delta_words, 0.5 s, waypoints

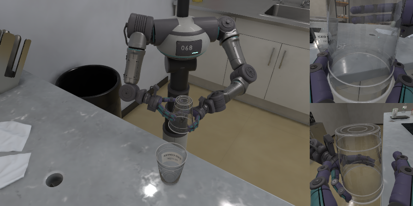R 74 528 667, 93 17 -33, -33 0 -94, 83, tips 0 -48 96, 8 48 97, -8 48 97. L 96 580 665, -80 4 -59, -60 0 80, 76, tips 0 44 96, 8 -42 97, -8 -44 97. Camera 653, 0 60 80, 100 0 0

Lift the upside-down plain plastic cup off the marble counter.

R left 85 up 4 away 10 tipaway 1 cw 27 tipright 4t500499500i500501500m500501500 L right 0 close 14t500496501i500503501m500503501
